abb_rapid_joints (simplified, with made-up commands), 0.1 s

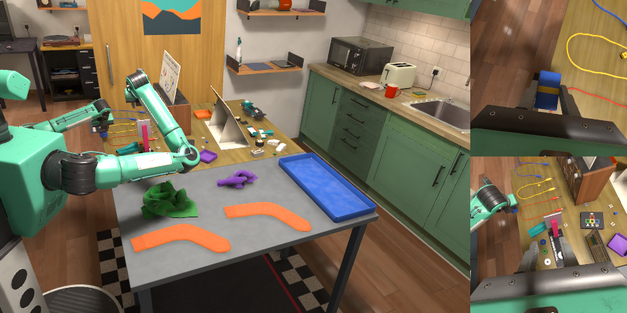R joints 72 39 -38 111 -112 97 27, 625 -179 337, 57 31 -76, 48 -88 0, 39. L joints 68 9 -57 60 23 -97 -104, 807 153 72, 39 36 -85, 66 -75 -1, 40. Torso joints 601. Base. Camera -718 -867 954, 85 14 -51, 20 -98 6
T_ROB_R: MoveAbsJ [72.4,39.2,-37.7,110.8,-112.5,97.5,26.6], v10, fine, tool0;
T_ROB_R: g_MoveTo 38.7;
T_ROB_L: MoveAbsJ [67.7,8.9,-56.8,60.2,23.3,-97.1,-103.6], v10, fine, tool0;
T_ROB_L: g_MoveTo 40.1;
Set_torso [600.6];
Set_base [0.0,0.0,0.0];

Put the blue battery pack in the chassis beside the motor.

T_ROB_R: MoveAbsJ [72.2,39.3,-37.7,110.5,-112.5,97.3,26.4], v400, fine, tool0;
T_ROB_L: MoveAbsJ [67.7,8.7,-56.9,59.8,23.2,-96.9,-103.6], v500, fine, tool0;
T_ROB_L: g_MoveTo 34.1;
Set_base [-31.9,-3.8,5.9];
